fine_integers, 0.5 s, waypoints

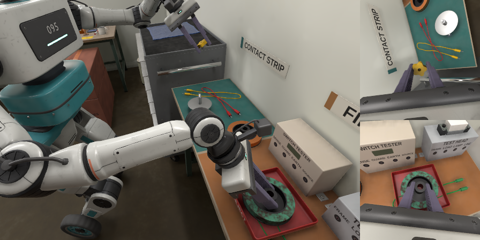R 741 -307 734, 60 -6 -80, -10 -100 1, 30. L 583 219 912, 56 -2 -83, -82 -15 -55, 37. Base. Camera 583 -552 1176, -12 76 -64, 99 9 -7
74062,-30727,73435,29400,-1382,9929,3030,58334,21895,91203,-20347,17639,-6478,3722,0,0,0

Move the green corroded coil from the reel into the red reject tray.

74016,-30714,72963,29403,-1382,9937,4534,58265,21931,91278,-20337,17630,-6501,0,-10,-1,1
